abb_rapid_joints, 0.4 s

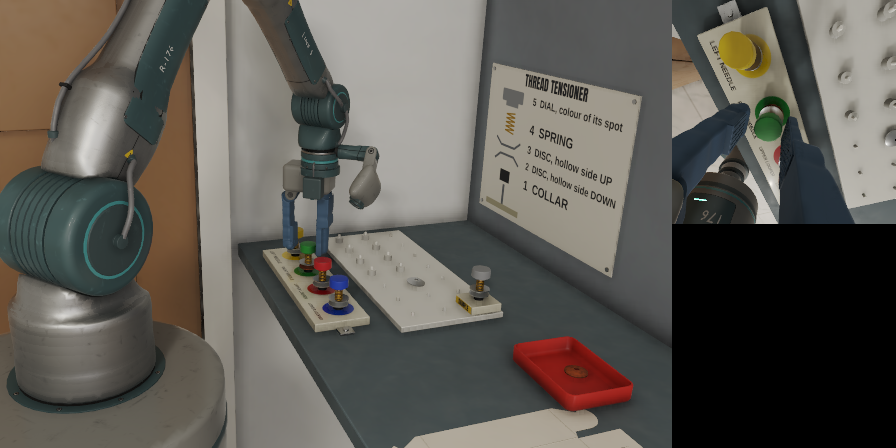R joints 10 31 109 0 40 165, 537 -87 63, -1 0 -100, 9 -100 0, 39. Torso joints 123. Base. Camera -550 -507 517, 89 32 -33, 34 -94 2
MoveAbsJ [9.7,31.2,109.2,-0.1,39.8,165.4], vmax, fine, tool0;
g_MoveTo 39.4;
Set_torso [123.5];
Set_base [0.0,0.0,0.0];

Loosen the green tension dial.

MoveAbsJ [9.3,31.4,109.4,-0.1,39.4,165.3], vmax, fine, tool0;
g_MoveTo 1.9;
Set_base [0.2,0.0,0.0];
